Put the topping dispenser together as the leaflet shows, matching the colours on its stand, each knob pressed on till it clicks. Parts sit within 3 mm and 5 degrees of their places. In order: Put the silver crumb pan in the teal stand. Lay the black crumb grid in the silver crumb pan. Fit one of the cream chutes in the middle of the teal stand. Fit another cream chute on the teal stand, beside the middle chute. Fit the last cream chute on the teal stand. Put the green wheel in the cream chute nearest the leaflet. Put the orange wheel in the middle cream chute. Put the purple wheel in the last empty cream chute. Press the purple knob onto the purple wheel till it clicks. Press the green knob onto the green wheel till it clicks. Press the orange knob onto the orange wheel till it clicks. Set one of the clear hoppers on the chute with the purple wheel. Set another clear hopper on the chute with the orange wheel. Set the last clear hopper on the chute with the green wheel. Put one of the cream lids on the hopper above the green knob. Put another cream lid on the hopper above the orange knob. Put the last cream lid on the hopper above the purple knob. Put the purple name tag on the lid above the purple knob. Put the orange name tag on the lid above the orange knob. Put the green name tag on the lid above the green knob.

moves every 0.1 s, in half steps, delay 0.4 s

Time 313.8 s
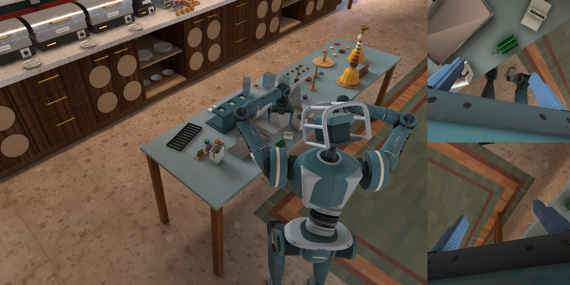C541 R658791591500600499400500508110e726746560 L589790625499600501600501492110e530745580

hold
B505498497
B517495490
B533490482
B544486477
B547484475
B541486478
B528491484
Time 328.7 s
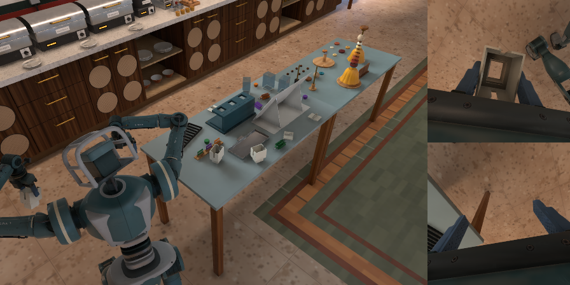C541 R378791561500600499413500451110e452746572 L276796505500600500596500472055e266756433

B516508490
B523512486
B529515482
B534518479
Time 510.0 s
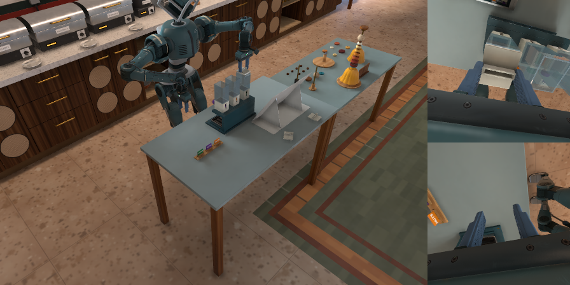C541 R450797671500600500430500572048e375729671 L545756717501600499428500430052e554711791

L500502500500500500521
hold
hold
hold
hold
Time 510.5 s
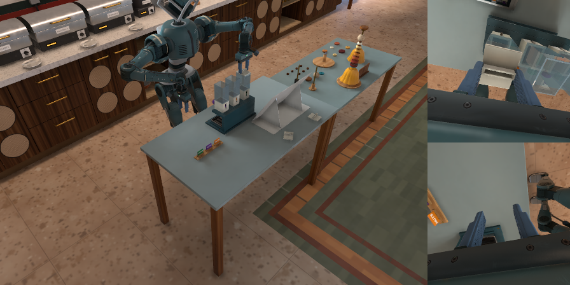C541 R450797671500600500430500572048e375729671 L545758717501600500428500430052e554713791

hold
L498488500
L498468500
L494462514
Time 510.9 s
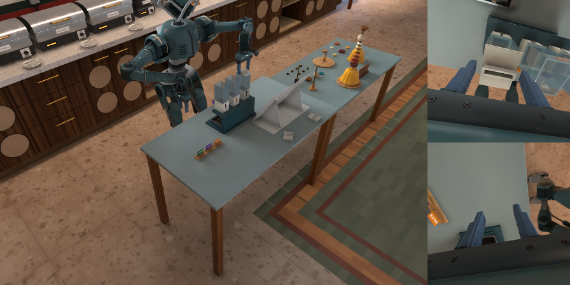C541 R450797671500600500430500572048e375729671 L545758717501600500428500430073e554713791

L485478540500502500500e511482534
L478506569502504500500
L471534587502508500500
L467556595500510500500
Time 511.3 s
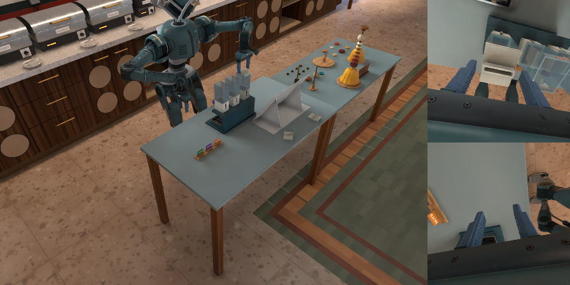C541 R450797671500600500430500572048e375729671 L545755717501600499428500430073e554711791

L467564597500512502500
L467568595502514502500
L469570593502512502500e512530576
L469570591502512502500e508528578
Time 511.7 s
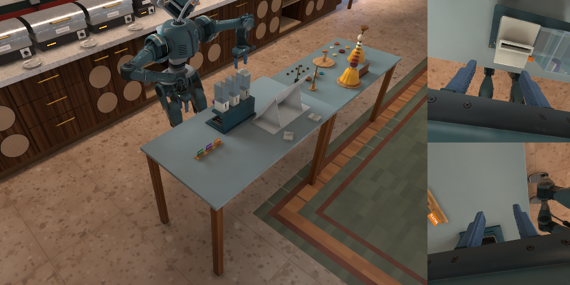C541 R450797671500600500430500572048e375729671 L540755730501600500426501433073e558711802

L469568587502510502500e504532572
L474558575500506500500e498528558
L482544555500504500500
L489526532
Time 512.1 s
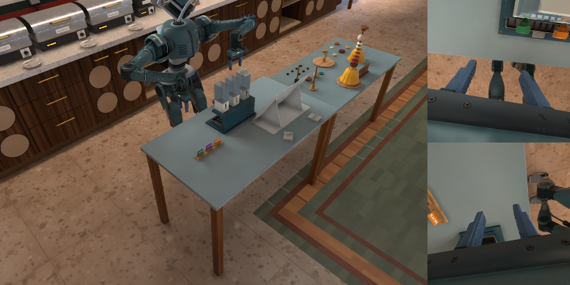C541 R450797671500600500430500572048e375728671 L533770751501600500420501440073e562718820

L494510514
L498502502
hold
hold
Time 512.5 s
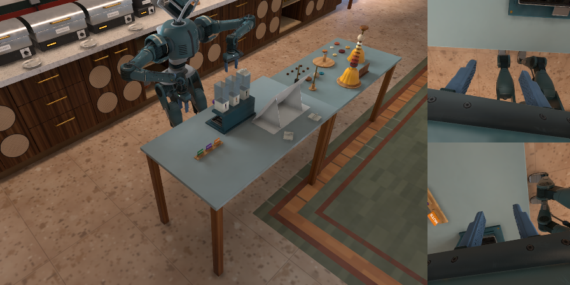C541 R450797671500600500430500572048e375729671 L528782767501600500417500444073e562724833

hold
hold
B500498496
B501494488
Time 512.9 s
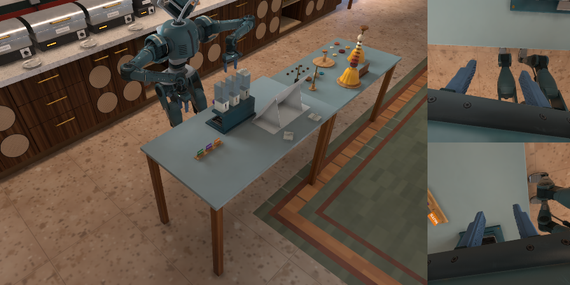C541 R450797671500600500430500572048e375729671 L527784769500600500417500445073e562725834

B502490478
B503485470
B503481462
B504478455
B504475448
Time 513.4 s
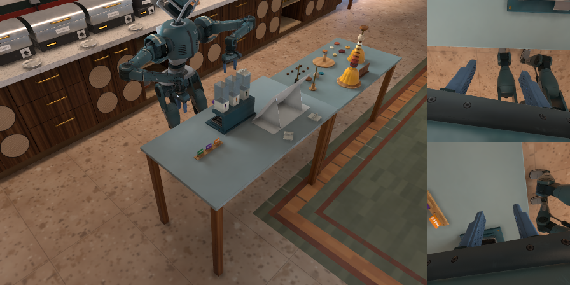C541 R446796669500600500432500573048e372729671 L526784765500600500415500447073e562725832

L500500500 B504471441
B504468436
B505466431
B505465427
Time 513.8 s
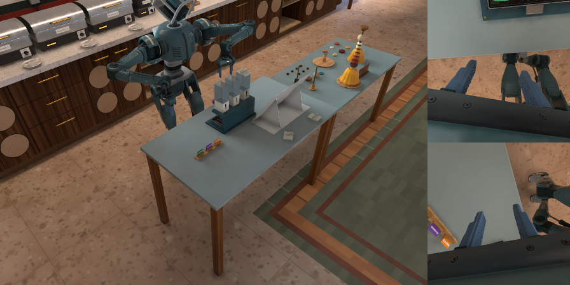C541 R426797662500600500442500581048e355729673 L516784747500600500410500457073e561725811

B505463425
B505462423
B505461422
B505462422
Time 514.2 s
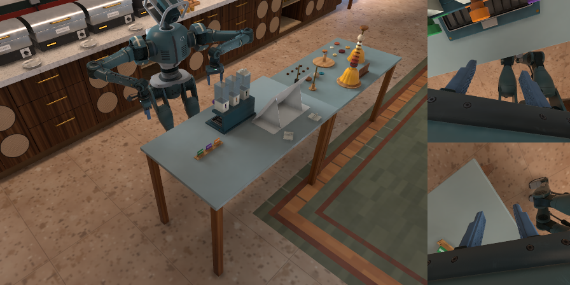C541 R390797656500600500459500591048e325729680 L496784721500600500403500476073e553725776

B505462423
B505463425
B504465428
B504467432
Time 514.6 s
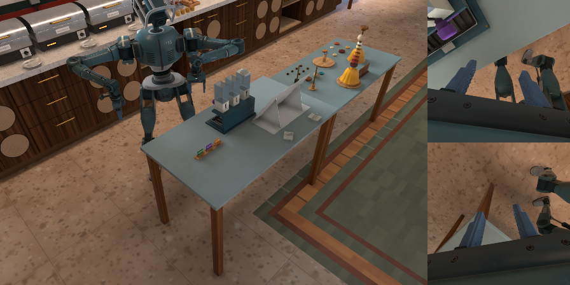C541 R349797657500600500481500598048e291729696 L467784696500600500400500500073e536725737

B504469437
B504472443
B504476450
B504480457
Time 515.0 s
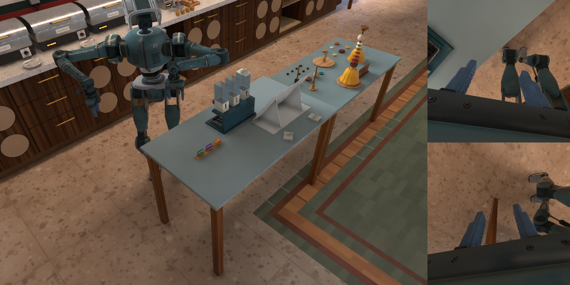C541 R310797668500600500504500600048e262729719 L435784680500600500402500522073e510725703

B503483464
B502487473
B502491482
B501495490
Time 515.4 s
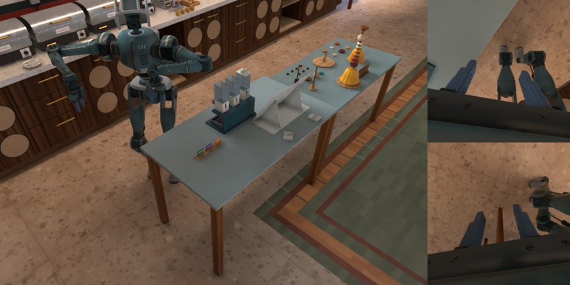C541 R284797682500600500520500598048e244729741 L408784673500600500407500538073e485725682

B502498497
B509497500
B519493500
B528489500
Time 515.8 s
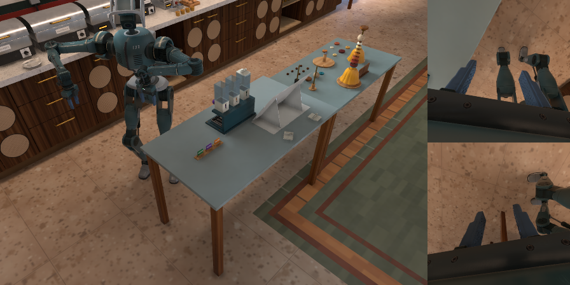C541 R273797689500600500527500596048e237729753 L396784671500600500410500545073e472725673

B537485500
B545482499
B551480499
B556479499
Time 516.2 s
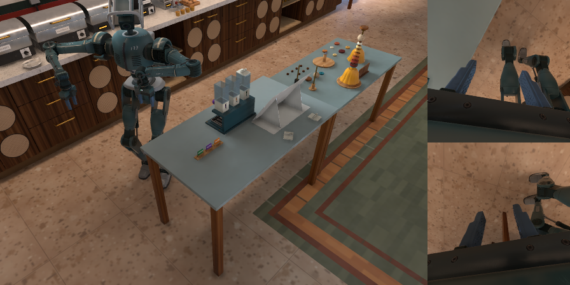C541 R270796685500600500528500596048e234729751 L393784666500600499411500545073e469725669

B560477499
B562476498
B563476498
B562476499
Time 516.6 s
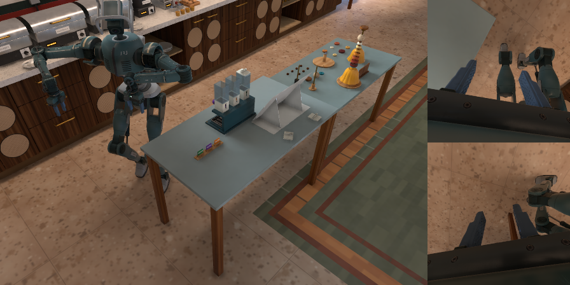C541 R256797667500600500528500596048e222729735 L380784649500600500411500545073e456725653

B559477499
B556478499
B551480499
B545483499
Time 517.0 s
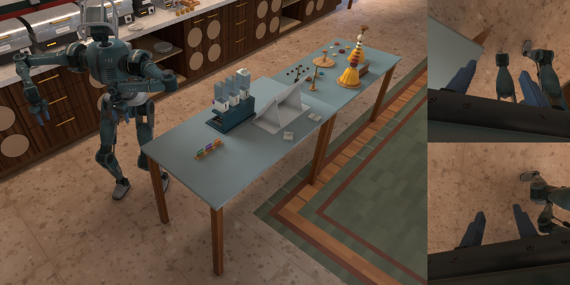C541 R238797645500600500528500596048e205729713 L362784625500600500411500545073e439725630

B537486499
B528489500
B519493500
B510496500
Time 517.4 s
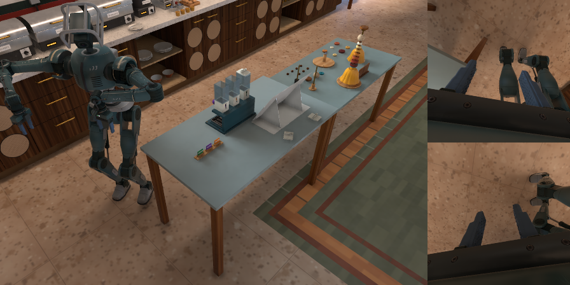C541 R223797625500600500528500596048e188729692 L346784605500600500411500546073e422725609

B504499501
B506500505
B513501510
B521501514
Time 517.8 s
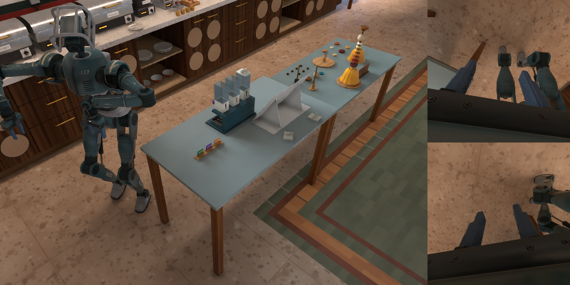C541 R215797615500600500529500596048e180729681 L338784595500600500411500546073e414725597

B527501519
B534501524
B540502528
B545503532
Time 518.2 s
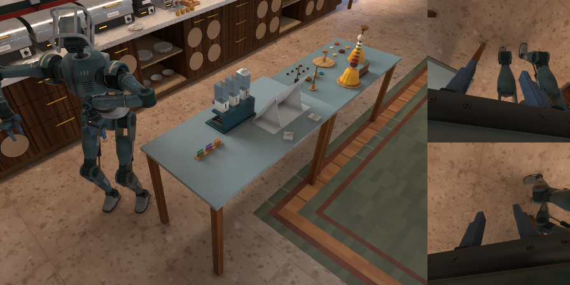C541 R216797610500600500527500596048e179729676 L339783593500600499410500544073e414725596

B550503536
B554503539
B558504541
B562504544
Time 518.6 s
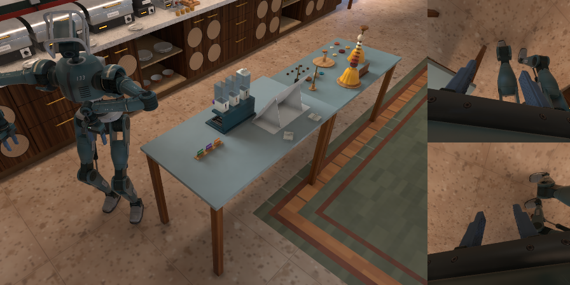C541 R219797587500600500519500598048e177729653 L343783580500600500407500537073e417725589

B566505547
B568505549
B570505551
B572505551
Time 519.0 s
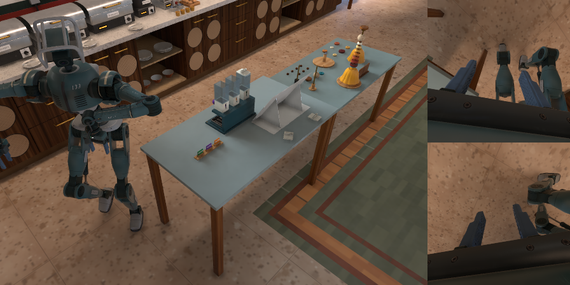C541 R226797553500600500507500600048e177729614 L351784560500600500403500525073e423725579

B572506551
B572506552
B571506552
B571505551
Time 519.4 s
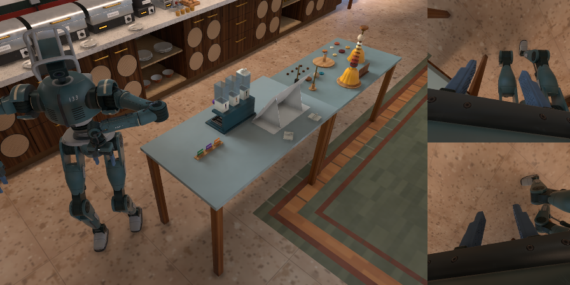C541 R242797511500600500492500600048e184729566 L364784537500600500401500511073e432725567

B569505549
B566505547
B563504545
B559504543
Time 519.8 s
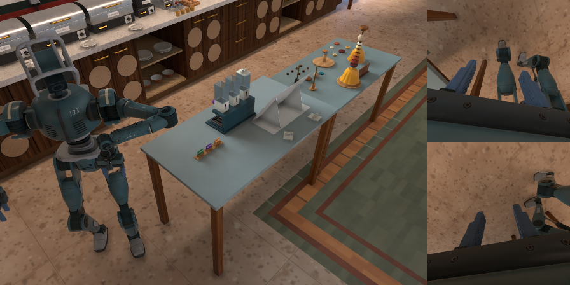C541 R265797471500600500477500597048e199729515 L381784516500600500400500495073e444725555

B555504540
B551503536
B546502533
B540502529
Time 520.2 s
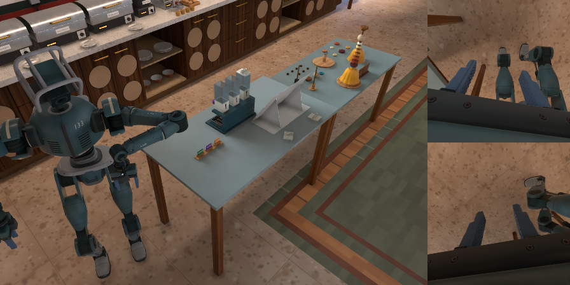C541 R291797438500600500463500593048e219729472 L400784498500600500402500481073e456725547

B535502525
B529501520
B522501516
B515501511
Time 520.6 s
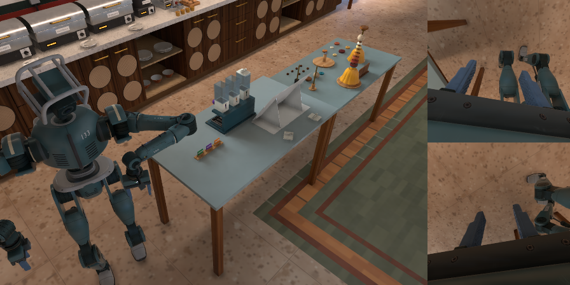C541 R313797415500600500453500588048e240729440 L415784487500600500405500470073e466725541

B509500506
B505500503
B508500506
B517501514
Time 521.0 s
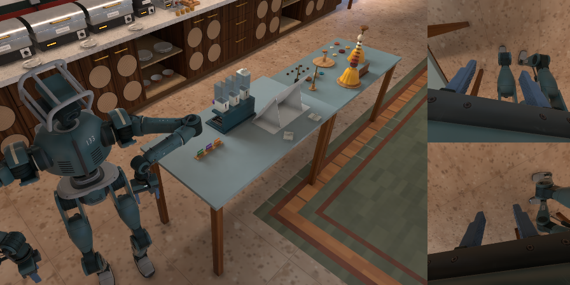C541 R327797404500600500448500586048e253729423 L424784482500600500406500465073e472725539

B529501522
B540501530
B548502536
B555503541
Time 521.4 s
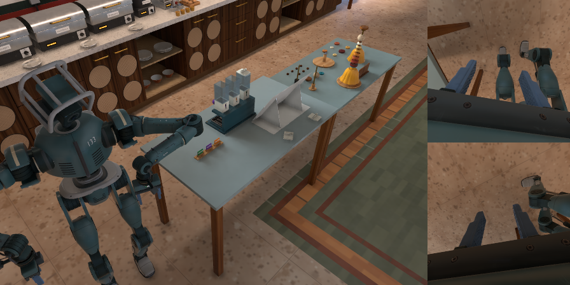C541 R330796402500600500447500585048e257729419 L426783481501600500407500463073e474725538

B560503545
B565504549
B567504551
B567504551
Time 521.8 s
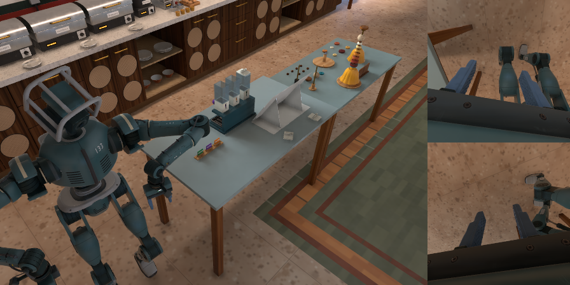C541 R353797386500600500439500579048e275729399 L440784475501600500411500454073e482725536

B565504550
B561504547
B556503543
B550503538
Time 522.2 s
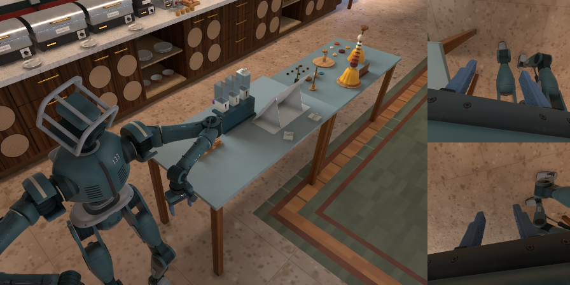C541 R390797367500600500428500569048e311729368 L464784467500600500419500442073e495725534

B542502532
B533501525
B523501517
B512500509
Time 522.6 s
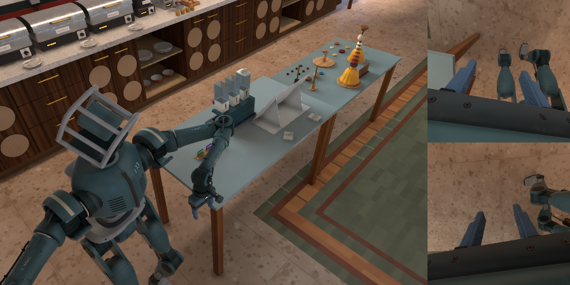C541 R427797354500600500419500558048e350729344 L487784464500600500428500431073e508725535

B504500505
B506499507
B513497515
B522496525
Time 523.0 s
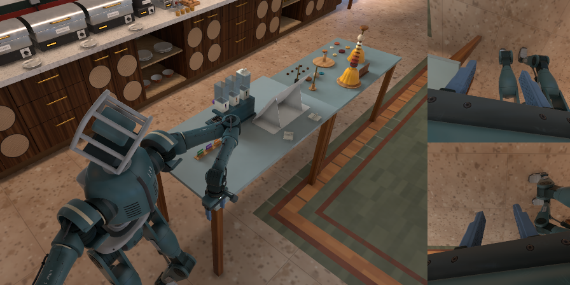C541 R447797350500600500415500553048e373729333 L498784463500600500433500426073e516725536

B530495533
B537494541
B543493548
B549493555
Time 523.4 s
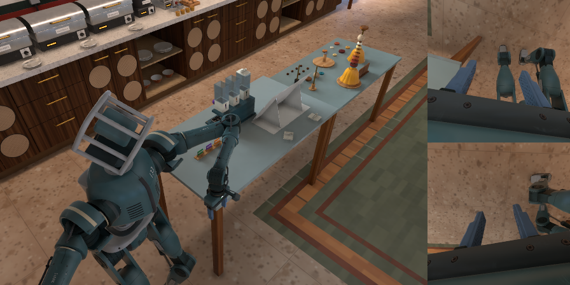C541 R453796349500600500413500550048e379729330 L500784464500600500435500424073e516725536

B554492560
B559492565
B563492570
B565492574
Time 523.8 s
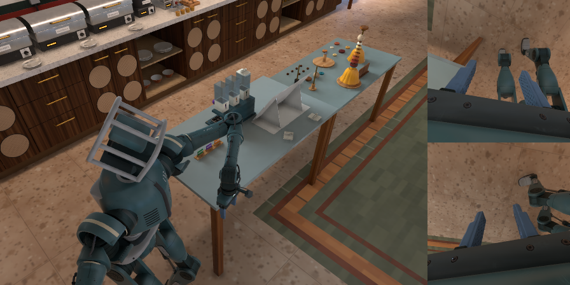C541 R481797345500600500408500538048e407729318 L513784466501600500446500416073e519725540

B568491577
B570491579
B571491580
B571491580
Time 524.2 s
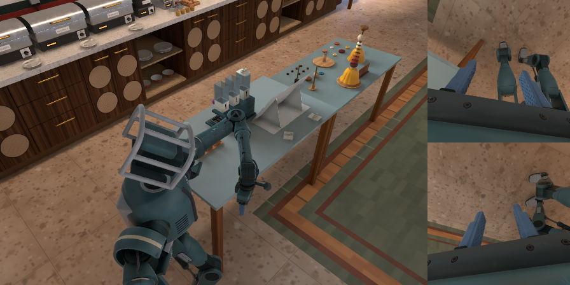C541 R524797347500600500402500519048e456729306 L532784472500600500464500407073e522725545

B570492578
B567492576
B565492574
B562491571
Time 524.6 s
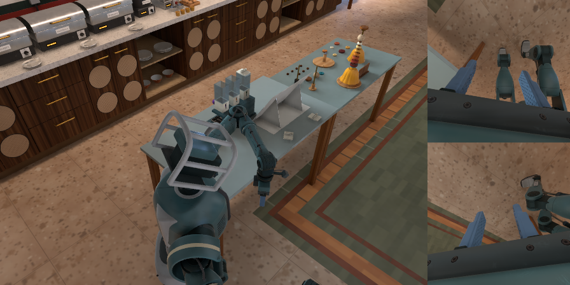C541 R574797361500600500400500495048e517729305 L551784484500600500487500401073e524725553

B559492566
B554492560
B548493554
B542494548
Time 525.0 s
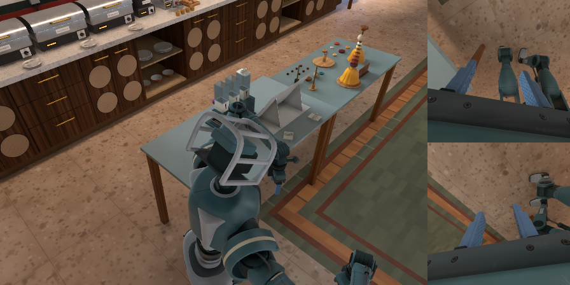C541 R617797386500600500404500472048e575729318 L566784500500600500510500400073e525725561

B536494541
B529495532
B521496524
B514497516
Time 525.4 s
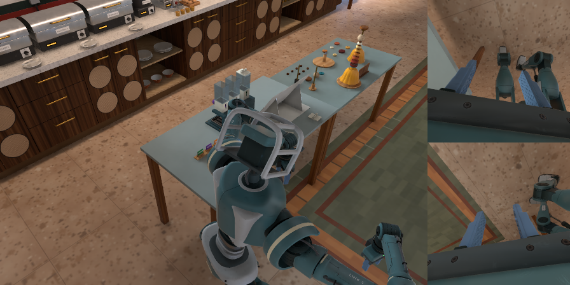C541 R645797411500600500411500455048e618729337 L576784514500600500527500404073e524725567

B507499508
B506499506
B513497513
B525495526
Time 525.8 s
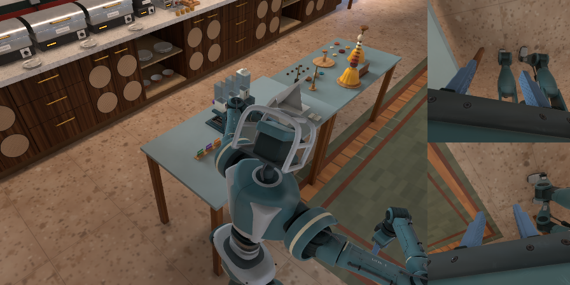C541 R658797426500600500415500447048e640729352 L580784522500600500536500407073e523725571

B538493538
B548491547
B556490554
B561489560
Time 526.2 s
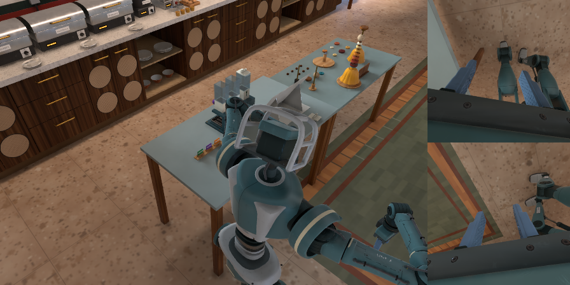C541 R662796431500600500417500445048e647729356 L580783525500600501539500408073e523725571

B563489563
B563490563
B561490560
B555491555
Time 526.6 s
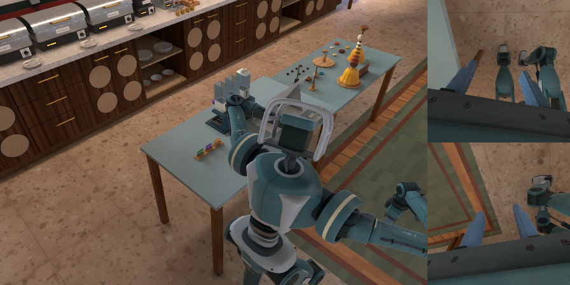C541 R682797459500600500426500433048e675729380 L587783539500600501552500415073e523725576

B547492548
B538493539
B527495527
B515497515
